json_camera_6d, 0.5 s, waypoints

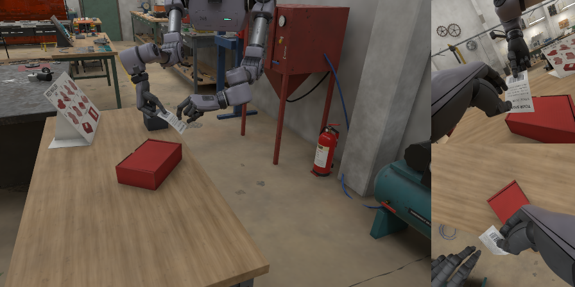R -200 -115 1120, 83 54 15, -56 79 22, 0, tips 15 39 124, 21 53 125, 5 49 125, -12 42 58, -28 39 52. L -113 -95 1104, -62 67 40, 76 39 51, 24, tips 15 -27 124, 22 -66 125, 5 -67 125, -11 -40 66, -27 -38 60. Base. Camera 1447, 1 -89 -45
{"right": {"position": [-0.200, -0.115, 1.120], "rotation": [0.001, 0.272, -0.962, -0.564, 0.795, 0.224], "gripper": 0.000, "thumb": [0.015, 0.039, 0.124], "index": [0.021, 0.053, 0.125], "middle": [0.005, 0.049, 0.125], "ring": [-0.012, 0.042, 0.058], "little": [-0.028, 0.039, 0.052]}, "left": {"position": [-0.113, -0.095, 1.104], "rotation": [-0.186, -0.625, 0.758, 0.762, 0.394, 0.513], "gripper": 0.024, "thumb": [0.015, -0.027, 0.124], "index": [0.022, -0.066, 0.125], "middle": [0.005, -0.067, 0.125], "ring": [-0.011, -0.040, 0.066], "little": [-0.027, -0.038, 0.060]}, "base": [0.000, 0.000, 0.000]}

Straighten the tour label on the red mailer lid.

{"right": {"position": [-0.198, -0.114, 1.121], "rotation": [0.002, 0.274, -0.962, -0.564, 0.795, 0.225], "gripper": 0.000, "thumb": [0.016, 0.047, 0.122], "index": [0.021, 0.050, 0.124], "middle": [0.005, 0.045, 0.123], "ring": [-0.011, 0.042, 0.058], "little": [-0.028, 0.039, 0.052]}, "left": {"position": [-0.111, -0.095, 1.104], "rotation": [-0.188, -0.624, 0.758, 0.762, 0.395, 0.514], "gripper": 0.024, "thumb": [0.015, -0.027, 0.124], "index": [0.022, -0.067, 0.126], "middle": [0.005, -0.067, 0.125], "ring": [-0.011, -0.040, 0.067], "little": [-0.027, -0.038, 0.060]}, "base": [0.032, -0.016, -0.129]}
